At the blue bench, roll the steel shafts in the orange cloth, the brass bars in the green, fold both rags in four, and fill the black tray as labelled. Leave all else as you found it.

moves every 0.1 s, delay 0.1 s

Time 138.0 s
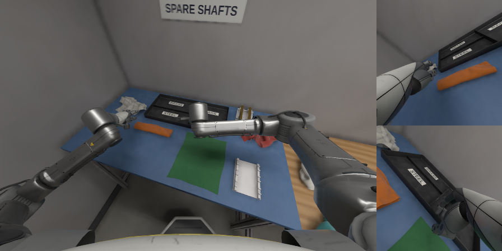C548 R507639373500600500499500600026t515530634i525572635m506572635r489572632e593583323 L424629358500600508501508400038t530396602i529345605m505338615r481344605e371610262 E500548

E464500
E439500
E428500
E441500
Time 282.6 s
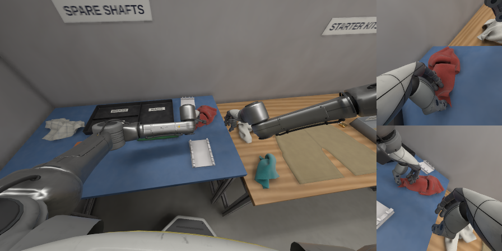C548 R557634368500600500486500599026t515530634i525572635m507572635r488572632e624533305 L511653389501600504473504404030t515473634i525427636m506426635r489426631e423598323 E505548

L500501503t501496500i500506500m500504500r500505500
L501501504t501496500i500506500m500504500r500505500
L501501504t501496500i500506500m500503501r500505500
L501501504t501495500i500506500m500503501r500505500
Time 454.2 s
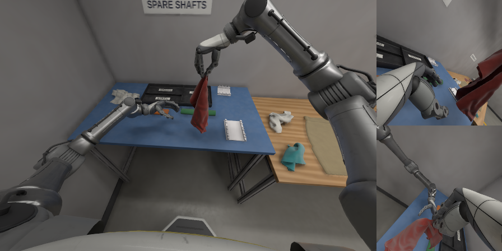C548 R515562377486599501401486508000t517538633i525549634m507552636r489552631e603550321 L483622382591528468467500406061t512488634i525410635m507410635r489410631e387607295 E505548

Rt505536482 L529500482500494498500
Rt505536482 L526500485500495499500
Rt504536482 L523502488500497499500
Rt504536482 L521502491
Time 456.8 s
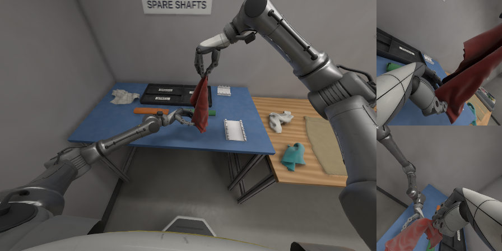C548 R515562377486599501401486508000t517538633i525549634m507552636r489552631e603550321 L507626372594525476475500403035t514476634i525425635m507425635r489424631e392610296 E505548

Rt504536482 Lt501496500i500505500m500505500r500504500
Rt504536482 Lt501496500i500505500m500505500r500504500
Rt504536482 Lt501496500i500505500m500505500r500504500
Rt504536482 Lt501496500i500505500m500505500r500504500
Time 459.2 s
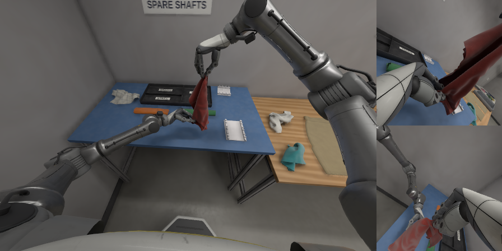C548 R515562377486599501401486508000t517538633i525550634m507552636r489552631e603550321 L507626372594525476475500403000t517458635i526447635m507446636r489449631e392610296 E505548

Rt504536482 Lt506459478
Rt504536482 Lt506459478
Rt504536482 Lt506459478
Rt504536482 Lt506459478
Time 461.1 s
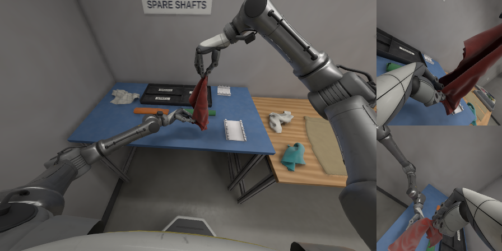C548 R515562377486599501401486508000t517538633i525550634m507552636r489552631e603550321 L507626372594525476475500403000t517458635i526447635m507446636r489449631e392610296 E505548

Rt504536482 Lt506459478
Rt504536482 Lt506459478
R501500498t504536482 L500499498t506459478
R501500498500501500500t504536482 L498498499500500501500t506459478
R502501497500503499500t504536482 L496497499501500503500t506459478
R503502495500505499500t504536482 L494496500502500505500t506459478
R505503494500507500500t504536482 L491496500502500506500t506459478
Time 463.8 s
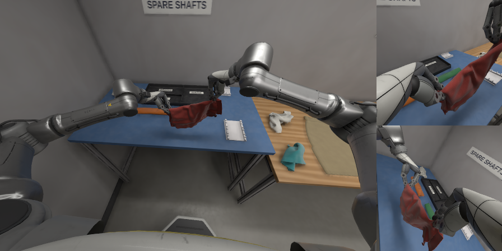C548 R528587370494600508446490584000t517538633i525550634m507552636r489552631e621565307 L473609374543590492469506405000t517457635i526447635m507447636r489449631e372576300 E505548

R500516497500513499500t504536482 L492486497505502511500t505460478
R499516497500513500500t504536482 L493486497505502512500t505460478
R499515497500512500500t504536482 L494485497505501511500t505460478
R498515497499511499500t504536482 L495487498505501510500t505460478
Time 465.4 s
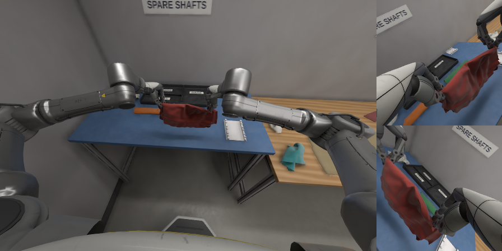C548 R527599368498600508476492597000t517538633i525550634m507552636r489552631e615575310 L467599373516599502463508407000t517457635i526447635m507447636r489449631e372565304 E505548

Rt504536482 Lt505460478
Rt504536482 Lt505460478
Rt504536482 Lt505460478
R501500496t504536482 L500500497501500501500t505460478
R500501493t504536482 L500501494t505460478
R500503488501500500500t504536482 L499503488502499502500t505460478
R500504484t504536482e504503496 L498505483503499503500t505460478
R500506478502500499500t504536482 L498507477503499505500t505460478
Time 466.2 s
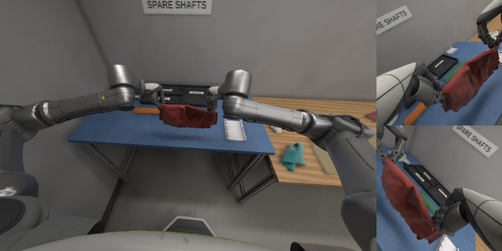C548 R527600366498600509476491597000t517538633i525550634m507552636r489552631e615576309 L466600371515599504464509407000t517457635i526447635m507447636r489449631e371566303 E505548

R499508473502500499500t504536482 L498509473504499506500t505460478
R499511471502500499500t504536482 L497510471504499506500t505460478
R500511471502500499500t504536482 L496511471504499505500t505460478
R500512472502500499500t504536482 L497512472504499505500t505460478
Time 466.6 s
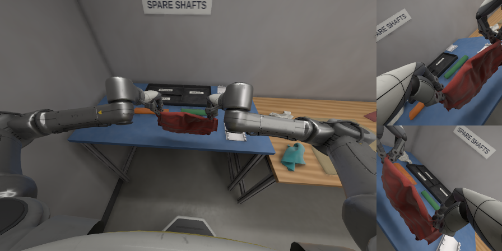C548 R526604355500599512476488596000t517538633i525550634m507552636r489552631e617581306 L464604360507599510465512407000t517457635i526447635m507447636r489449631e369570299 E505548

R499514474501500499500t504536482 L500514475503500504500t505460478e504531492
R499512481501500499500t504536482 L511508482505503503500t505460478e528579491
R499509488t504536482 L509505489503502502500t505460478e553618481
R500508491t504536482 L495509491500498501500t505460478e573627465
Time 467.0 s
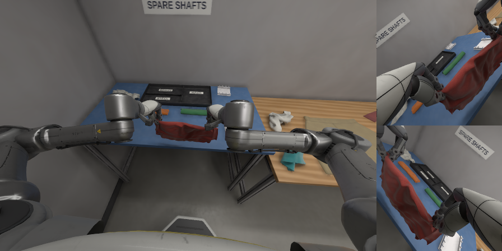C548 R526609347501599515476486596000t517538633i525550634m507552636r489552631e618586303 L466608352503599517462517409000t517457635i526447635m507447636r489449631e378598294 E505548

R500507491t504536482 L489512491t505460478e569597464
R500506491501500500500t504536482 L493512489499497501500t505460478e560564471
R500511489t504536482 L498512488501499502500t505460478e563552472
R500517486501500499500t504536482 L499517486t505460478e572550463
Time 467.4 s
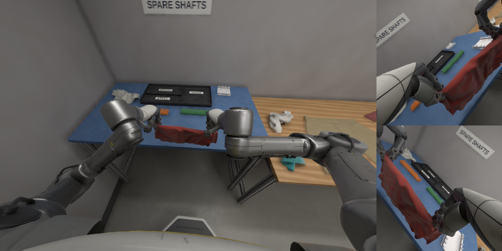C548 R526612344501599515476485596000t517538633i525550634m507552636r489552631e617588302 L463612349503599516465516408000t517457635i526447636m507447636r489449631e398625283 E505548

R500521486t504536482 L499521486t505460478e554537462
R499521488501500500500t504536482 L500522488501499501500t505460478e524520466
R499522491t504536482 L499523492t505460478e503510472
R498522495t504536482 L499523495t505460478
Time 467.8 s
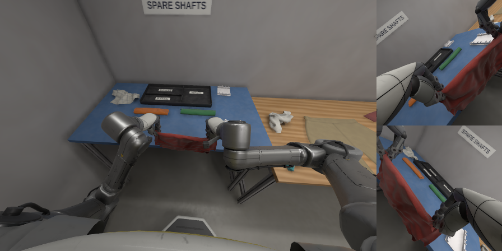C548 R526620339501599516476484596000t517538633i525550634m507552636r489552631e617594298 L462620344502599517465516408000t517457635i526447636m507447636r489449631e417640268 E505548

R499522499t504536482e501509492 L499522499t505460478
R500522501t504536482e502507493 L501522501t505460478
R501519505499500500500t504536482 L501519505499500501500t505460478
R501515509498500500500t504536482 L501516509498500501500t505460478
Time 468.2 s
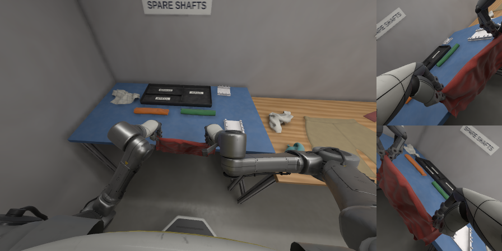C548 R526630339501599516476484596000t517538633i525550634m507552636r489552631e618599294 L463631344501599517466516407000t517457635i526447636m507447636r489449631e417642258 E505548

R501512513497500501500t504536482 L501512513497500500500t505460478
R501510516496500501500t504536482 L501509517496500500500t505460478
R502507519495500501500t504536482 L501506519495500500500t505460478
R502505520495500501500t504536482 L502506520495500500500t505460478
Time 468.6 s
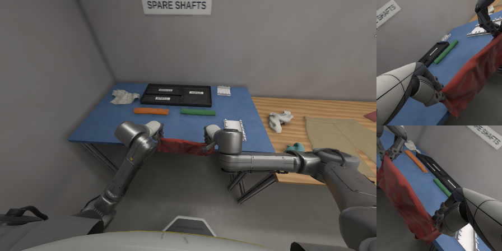C548 R526636345501599511476489596000t517538633i525550634m507552636r489552631e618598295 L463636350500599511465511407000t517457635i526447636m507447636r489449631e418641264 E505548

R502505520494500501500t504536482 L502505520494500500500t505460478
R502504520494500501500t504536482 L502504520494500501500t505460478
R502505520494500500500t504536482e497490510 L502505519495500501500t505460478
R502506519495501500500t504536482e496491510 L502506518495500501500t505460478
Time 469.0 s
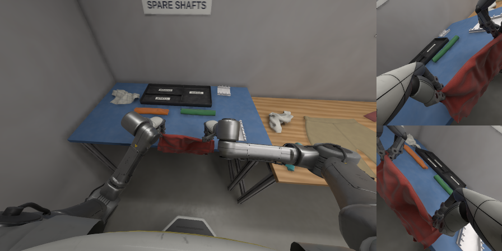C548 R527638353500600502476498597000t517538633i525550634m507552636r489552631e617595298 L464638358500600502465502406000t517457635i526447636m507447636r489449631e419639273 E505548

R501507518495501501500t504536482 L501508517495500500500t505460478
R501508516495500501500t504536482 L501508517495500500500t505460478
R502509515495500501500t504536482 L501509515495500500500t505460478
R502510514495500500500t504536482 L501510514495500501500t505460478
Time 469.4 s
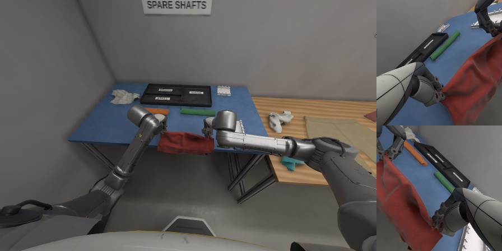C548 R527642360499600494476506597000t517538633i525550634m507551636r489552631e615592301 L464642365500600495465495406000t517457634i526447636m507447636r489449631e421636280 E505548

R502511512496500500500t504536482 L501511512495500501500t505460478
R501511510496500500500t504536482 L501511510496500500500t505460478
R501511508496500501500t504536482 L501511508497500500500t505460478
R500510506497500501500t504536482 L501511506497500500500t505460478
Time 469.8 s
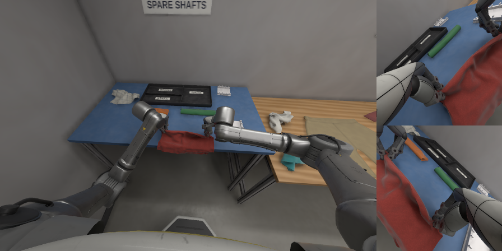C548 R528646365499599488476512596000t517538633i525550634m507551636r489552631e613592303 L464646369499599488465488407000t517457634i526447636m507447636r489449631e422635283 E505548

R500509505498500500500t504536482 L500510505497500501500t505460478
R501508504498500500500t504536482 L500507504t505460478
R500506503t504536482 L500505503499500500500t505460478
R500504501499500500500t504536482 L500503501t505460478
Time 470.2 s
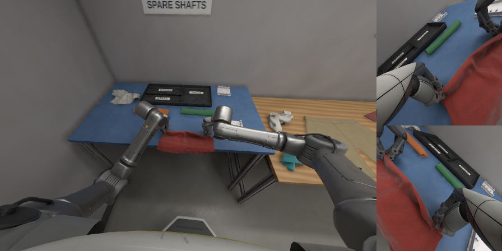C548 R528651367499599483476516596000t517538633i525550634m507551636r489552631e611593304 L465651372498599484465484408000t517457634i526447636m507447636r489449631e423634285 E505548

Rt504536482 L500501500t505460478
Rt504536482 Lt505460478
Rt504536482 Lt505460478
Rt504536482 Lt505460478
Rt504536482 Lt505460478
Rt504536482 Lt505460478
Rt504536482 Lt505460478
R499499500t504536482 L499499499t505460478
Rt504536482 Lt505460478
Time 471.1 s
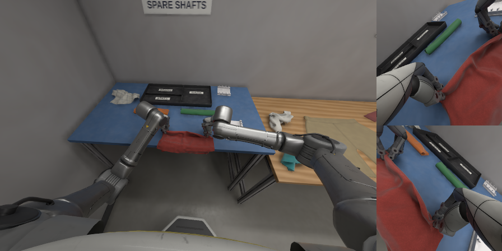C548 R528652368499598483476517596000t517538633i525550634m507551636r489552631e610593304 L465652373499599483465484408000t517457634i526447636m507447636r489449631e423634286 E505548

Rt504536482 Lt505460478
Rt504536482 Lt505460478
Rt504536482 Lt505460478
R500499498t504536482 L500498498t505460478
R500497497t504536482 L500497497t505460478
R500493494502500500500t504536482 L499494495501500500500t505460478
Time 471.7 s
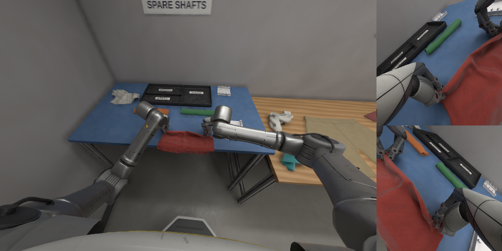C548 R527652368499598483476517596000t517538633i525550634m507551636r489552631e610593304 L464651372499599483465484408000t517457634i526447636m507447636r489449631e423634285 E505548

R499489492503500500500t504536482 L499489492503500500500t505460478
R498485488504500500500t504536482 L499485488504500500500t505460478
R498482486505500500500t504536482e506495498 L499482486505500499500t505460478
R499481484505500499500t504536482 L498482484505500499500t505460478
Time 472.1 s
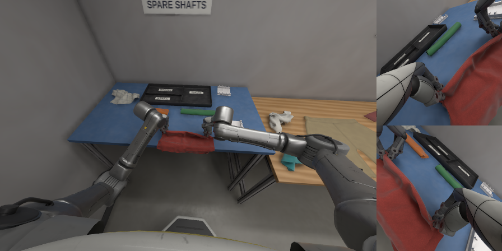C548 R527648365499599486476513596000t517538633i525550634m507551636r489552631e612593303 L464648370499599487465487407000t517457634i526447636m507447636r489449631e422635283 E505548

R499483483506500499500t504536482 L498483482506500500500t505460478
R498487480506500499500t504536482 L498487480506500500500t505460478
R498490477506500499500t504536482 L499489478506500499500t505460478
R498493476506500499500t504536482 L498492476506500499500t505460478
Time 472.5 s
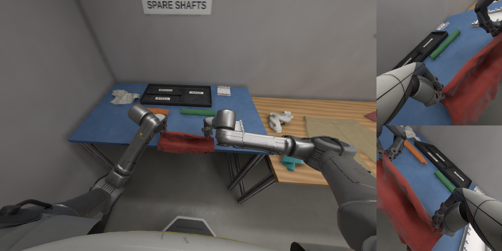C548 R527641358500600496476504597000t517538633i525550634m507551636r489552631e616593300 L463641362499600496465497406000t517457634i526447636m507447636r489449631e420638275 E505548

R498494476507500500500t504536482 L498494476506500499500t505460478
R498496479506500500500t504536482 L498496480506500500500t505460478
R498498486t504536482 L499498487t505460478
R499500496t504536482 L500500496t505460478
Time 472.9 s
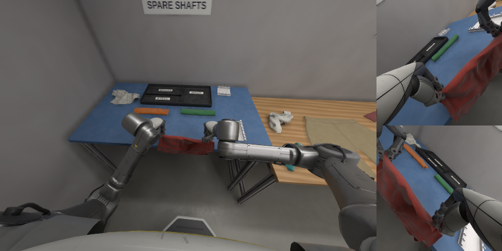C548 R526639350500600505476495597000t517538633i525550634m507551636r489552631e617597296 L463639355500600505466505406000t517457634i526447635m507447636r489449631e418640267 E505548

R500502507498500500500t504536482 L500502506498500500500t505460478
R501503515496500500500t504536482e498491509 L501503514496500500500t505460478
R502505518494500500500t504536482 L501505518494500500500t505460478
R502506518493500500500t504536482 L502506518493500501500t505460478
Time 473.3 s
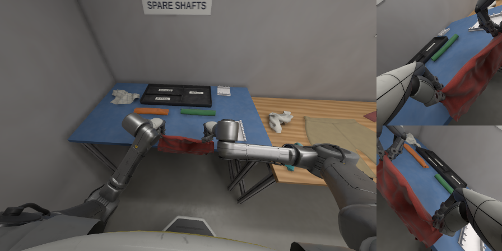C548 R526640352500600502476498597000t517538633i525550634m507551636r489552631e617596298 L463640357500600503466503406000t517457634i526447636m507447636r489449631e418640270 E505548

R501508516493500501500t504536482 L502508517493500501500t505460478
R501509515494500501500t504536482 L501510515494500500500t505460478
R502511513494500501500t504536482 L501511513494500500500t505460478
R501512511494500501500t504536482 L501512511494500501500t505460478
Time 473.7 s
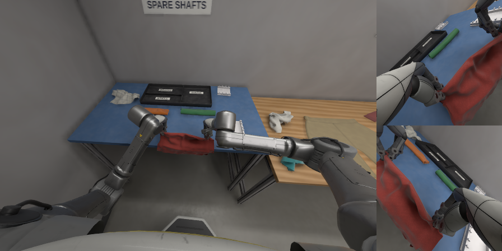C548 R527644360500600491476508597000t517538633i525550634m507551636r489552631e614593301 L464644364500600491465492407000t517457634i526447636m507447636r489449631e421636279 E505548

R501513509494500501500t504536482 L501513510494500501500t505460478
R501512508494500500500t504536482 L501512508494500500500t505460478
R501511506495500500500t504536482 L500510505495500500500t505460478
R500508504497500500500t504536482 L500508503497500500500t505460478
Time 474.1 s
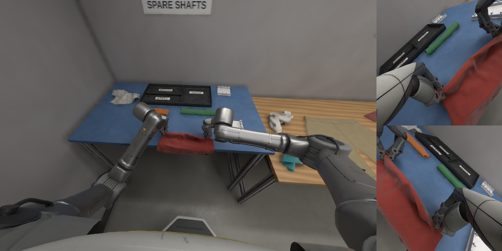C548 R527650363499598482476517595000t517538633i525550634m507551636r489552631e612593303 L464650368499598482465483408000t517457634i526447636m507447636r489449631e422634284 E505548

R500505501498500500500t504536482 L500506501498500501500t505460478
R500502500t504536482 L500503500t505460478
Rt504536482 Lt505460478
R500500499t504536482 Lt505460478
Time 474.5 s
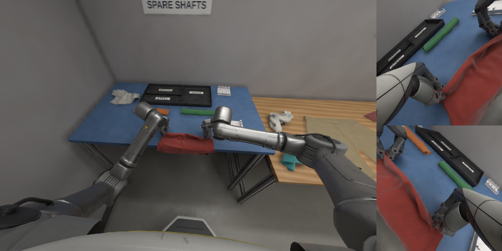C548 R527652364499598479476520595000t517538633i525550634m507551636r489552631e611593304 L464652369498598479466480408000t517457634i526447636m507447636r489449631e423634284 E505548

Rt504536482 Lt505460478
Rt504536482 Lt505460478
Rt504536482 Lt505460478
Rt504534483i494482490m499489493r500501500 L500499500t505463480i493522489m499513493r500499500
Rt502520492i498497498m500500497r500509501 Lt502479490i497506497m500501497r500491501
Rt499499499i500514501m501513500r500514501 Lt499504498i499489500m501487500r500486501
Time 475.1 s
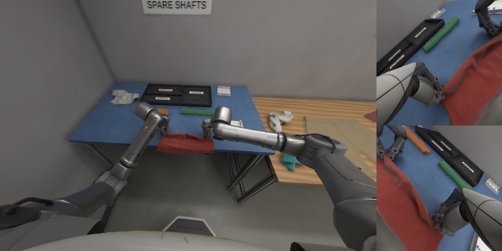C548 R527652364499598479476520595000t517539633i525551635m504551635r489554632e611593304 L464652369498598479466480408000t517456634i526445636m505446636r489447631e423634285 E505548

Rt498488501i500523501m501520501r500517500 Lt497517500i499486499m502481500r500483500
Rt497484502i500522500m501517500r500511499 Lt497520501i499481499m500484499
Rt498488502i500514500m500513500r500509499 Lm500489500r500490499
Ri500504500r500506500 Lt499504500i500493500m500495500r500493500
